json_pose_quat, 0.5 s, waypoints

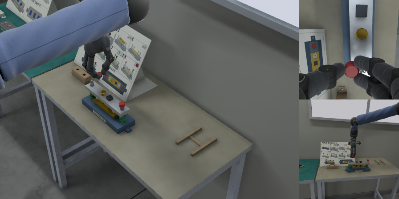R 841 -217 169, 0 -1 -100, -87 50 -1, 12, tips 0 -17 177, 15 17 178, -15 18 178. Base. Camera -422 -1036 1221, 71 33 -63, 42 -91 0
{"arm": {"position": [0.841, -0.217, 0.169], "rotation": [0.002, 0.502, -0.865, 0.005], "gripper": 0.012, "thumb": [0.000, -0.017, 0.177], "index": [0.015, 0.017, 0.178], "middle": [-0.015, 0.018, 0.178]}, "base": [0.000, 0.000, 0.000]}

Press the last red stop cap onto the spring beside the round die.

{"arm": {"position": [0.830, -0.184, 0.151], "rotation": [0.002, 0.543, -0.840, 0.002], "gripper": 0.000, "thumb": [0.000, -0.011, 0.175], "index": [0.015, 0.012, 0.176], "middle": [-0.015, 0.013, 0.177]}}
